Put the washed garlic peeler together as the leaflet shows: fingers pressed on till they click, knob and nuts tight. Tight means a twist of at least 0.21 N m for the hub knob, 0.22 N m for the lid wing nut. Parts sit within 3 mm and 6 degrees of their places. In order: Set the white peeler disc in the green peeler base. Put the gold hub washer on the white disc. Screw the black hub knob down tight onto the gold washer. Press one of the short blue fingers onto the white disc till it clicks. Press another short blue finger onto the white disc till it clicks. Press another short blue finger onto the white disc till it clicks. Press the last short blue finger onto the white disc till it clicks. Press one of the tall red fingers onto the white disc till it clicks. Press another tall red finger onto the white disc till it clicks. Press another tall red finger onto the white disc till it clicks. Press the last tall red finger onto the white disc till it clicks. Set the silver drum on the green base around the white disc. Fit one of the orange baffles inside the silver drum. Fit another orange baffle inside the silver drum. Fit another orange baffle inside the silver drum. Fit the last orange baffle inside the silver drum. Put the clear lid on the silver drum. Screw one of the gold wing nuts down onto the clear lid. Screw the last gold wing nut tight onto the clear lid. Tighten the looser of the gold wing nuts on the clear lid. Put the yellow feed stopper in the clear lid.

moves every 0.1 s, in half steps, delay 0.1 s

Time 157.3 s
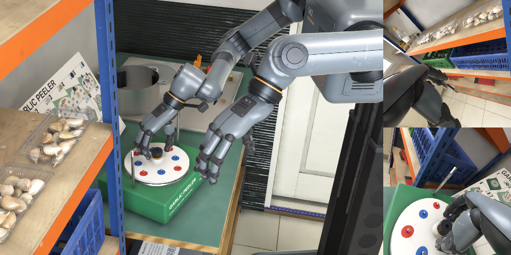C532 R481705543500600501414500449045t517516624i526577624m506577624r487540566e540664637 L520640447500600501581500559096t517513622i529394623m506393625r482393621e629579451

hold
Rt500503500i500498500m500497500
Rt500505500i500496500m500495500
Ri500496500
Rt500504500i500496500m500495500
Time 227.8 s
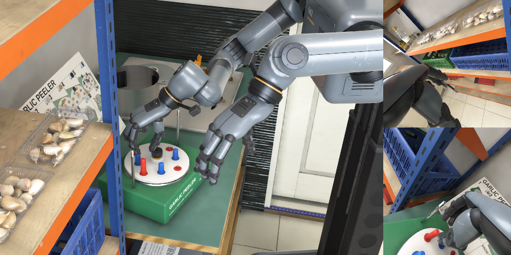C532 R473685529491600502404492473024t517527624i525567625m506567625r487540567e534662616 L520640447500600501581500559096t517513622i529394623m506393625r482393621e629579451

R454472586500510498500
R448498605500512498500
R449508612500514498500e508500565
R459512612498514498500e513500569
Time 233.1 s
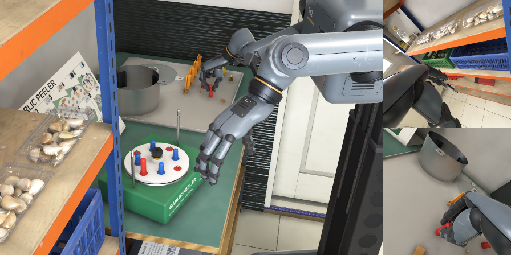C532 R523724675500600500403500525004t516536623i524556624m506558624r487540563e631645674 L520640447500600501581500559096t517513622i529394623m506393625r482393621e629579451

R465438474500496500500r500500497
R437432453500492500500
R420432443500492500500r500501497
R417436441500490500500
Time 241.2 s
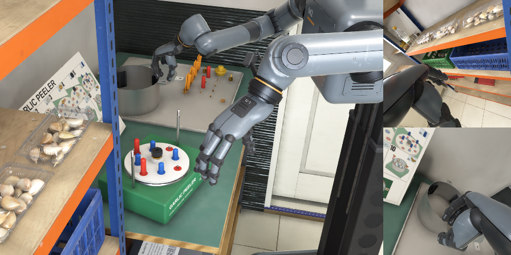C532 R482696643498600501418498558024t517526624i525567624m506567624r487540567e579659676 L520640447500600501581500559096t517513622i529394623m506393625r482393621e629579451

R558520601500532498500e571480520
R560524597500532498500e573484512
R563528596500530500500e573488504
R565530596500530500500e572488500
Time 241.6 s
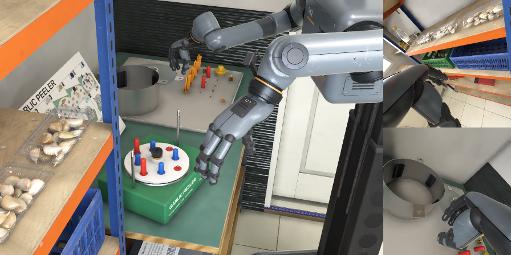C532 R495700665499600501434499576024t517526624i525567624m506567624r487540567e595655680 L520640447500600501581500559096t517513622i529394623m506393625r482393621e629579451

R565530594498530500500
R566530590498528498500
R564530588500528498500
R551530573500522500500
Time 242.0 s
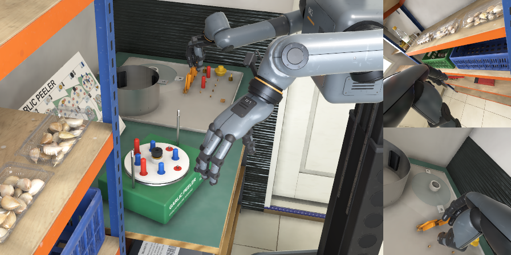C532 R510707686500600499453500588024t517526624i525567624m506567624r487540567e611653679 L520640447500600501581500559096t517513622i529394623m506393625r482393621e629579451

R530534541500512500500e522498495
R513530517502506500500
R503516507
R500506500
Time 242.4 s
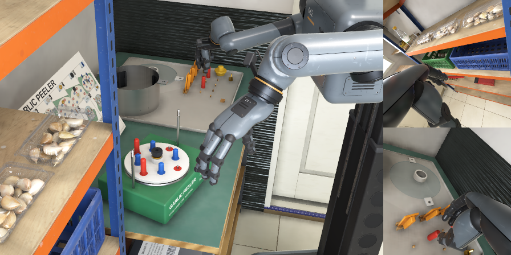C532 R516713694499600500461500592024t517526624i525567624m506567624r487540567e617652677 L520640447500600501581500559096t517513622i529394623m506393625r482393621e629579451

hold
hold
hold
hold
R500522500500500498500
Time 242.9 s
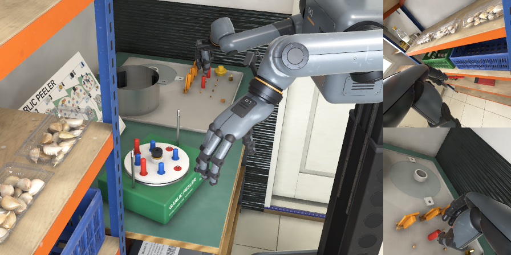C532 R516714694499600500461500592024t517526624i525567624m506567624r487540567e617653677 L520640447500600501581500559096t517513622i529394623m506393625r482393621e629579451

R502542498
R502548498
R502542500
R500526500
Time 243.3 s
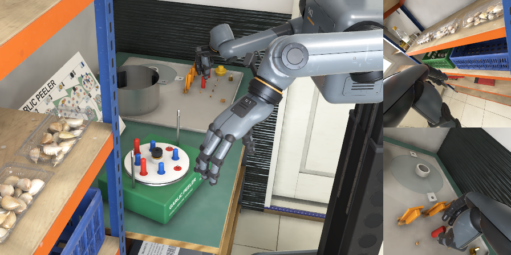C532 R516722694500600500461500592024t517526624i525567624m506567624r487540567e615656675 L520640447500600501581500559096t517513622i529394623m506393625r482393621e629579451

hold
hold
hold
Rt500505500i500496500m500495500
hold
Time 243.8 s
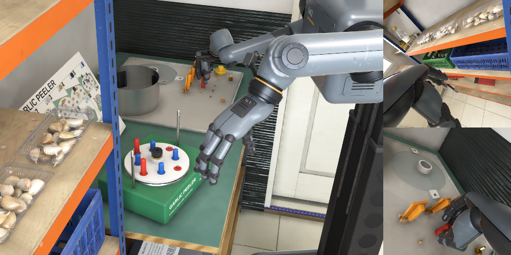C532 R516724694500600500461500592023t517527624i525566624m506567624r487540567e615657675 L520640447500600501581500559096t517513622i529394623m506393625r482393621e629579451

Rt500505500i500496500m500495500
Rt500504500i500496500m500495500
Rt500504500i500496500m500495500
Rt500504500i500496500m500495500
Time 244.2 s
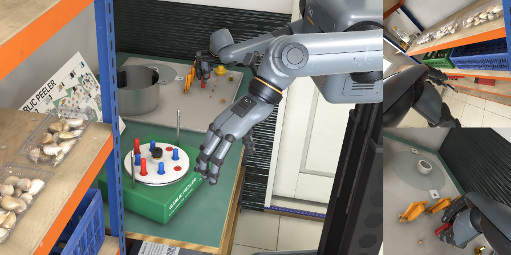C532 R516724694500600500461500592011t517533624i525561624m506560625r487540567e615657675 L520640447500600501581500559096t517513622i529394623m506393625r482393621e629579451

Rt500499500i500496500m500500499
Ri500495500m500501499
Rt501509497i500498499m500495498
Rt502523492i499493497m500489496r500500497
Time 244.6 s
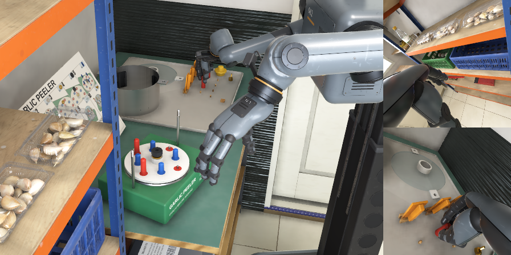C532 R516724694500600500461500592010t517532624i524557625m506559624r487540567e615657675 L520640447500600501581500559096t517513622i529394623m506393625r482393621e629579451

Rt503524491i499492496m500489496
Rt503524491i499489496m500489495r500500497
R502484500t503524490i499488495m500487494r500500497
R502460500r500500497e504482511
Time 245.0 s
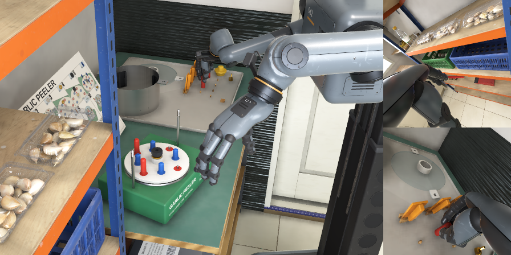C532 R516724694500600500461500592005t517536623i524558624m506558624r487540564e615657675 L520640447500600501581500559096t517513622i529394623m506393625r482393621e629579451

R493434492500498500500r500500497e500474516
R481410475500492500500r500500497e492476519
R465408453500486498500t503525490m500486493e477482520
R448424431500480498500t503528487i499486494m500485492r500501498e455492519
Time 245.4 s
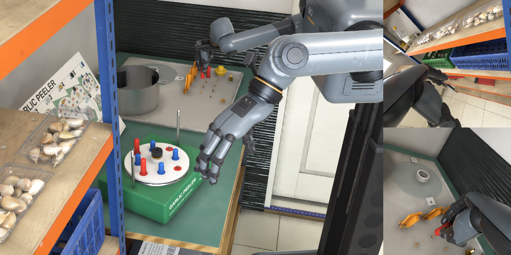C532 R514708691500600500457500590005t517536623i524558624m506557624r487540559e614651679 L521640447500600501581500559096t517513622i529394623m506393625r482393621e629579451

R437442416500474500500t504531485i499484493m500483491r500501498e439498517
R432458409500472500500t504528487i499486494m500485492e431502513
R432464407500470500500t503525490i499488495m500486493r500501499e425504508
R432466407500470500500t504528488i499486494m500484492e420506503
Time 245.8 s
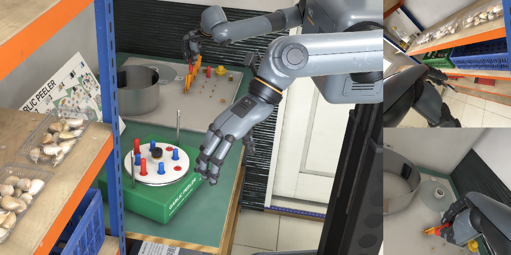C532 R500696672500600501440499580005t517536623i524557624m506557624r487541557e599651682 L520640447500600501581500559096t517513622i529394623m506393625r482393621e629579451

R435470404500470502500t504531485i499484493m500483490r500501499e419508496
R438472400500468502500t505533484m500482490e420508492
R443474397500466502500e421508487
R446478394500466502500e423512479
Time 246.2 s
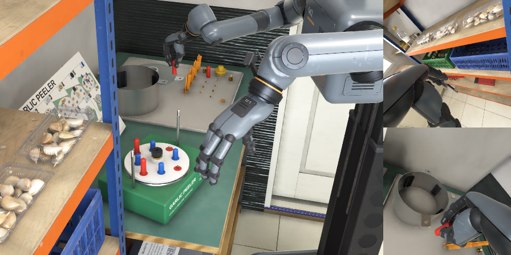C532 R487690653499600502425498566004t517536623i524557624m506557624r486542556e585653681 L520640447500600500581500559096t517513622i529394623m506393625r482393621e629579451

R450482391500466502500e424514471
R455484390500464502500e429512468
R462486385500462502500
R471488383498462502500
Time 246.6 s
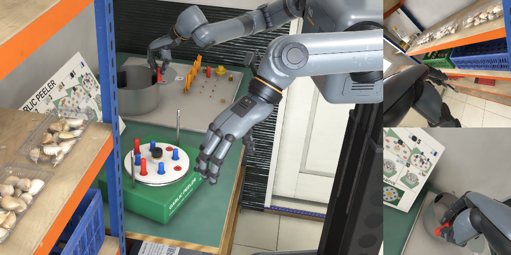C532 R475686626498600503409497541004t517537623i524557624m506557624r486543556e564656673 L520640447500600500581500559096t517513622i529394623m506393625r482393621e629579451

R481488381498460502500
R490488381500460502500
R500490379500460502500e453506461
R512492380498460502500e459504462
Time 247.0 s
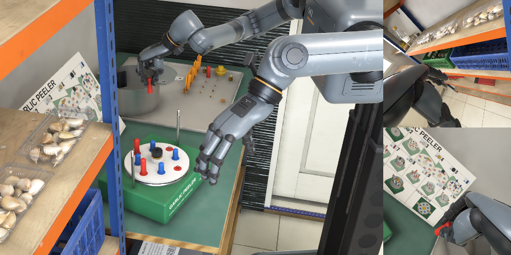C532 R471683603497600502401496516004t517537623i524557624m506557624r486543556e555658666 L520640447500600500581500559096t517513622i529394623m506393625r482393621e629579451

R522494382498460502500e466508460
R528496383498460502500e466508458
R534498385498460502500
R542502386498460502500
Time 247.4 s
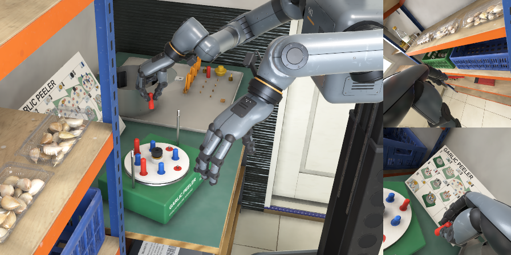C532 R475682577495600501401495485004t517537623i524557624m506557624r486543556e546659656 L520640447500600500581500559096t517513622i529394623m506393625r482393621e629579451

R547508392500462502500
R554516395500462502500t504532485m500481489
R557522400498464502500
R559524402498464502500e487510456
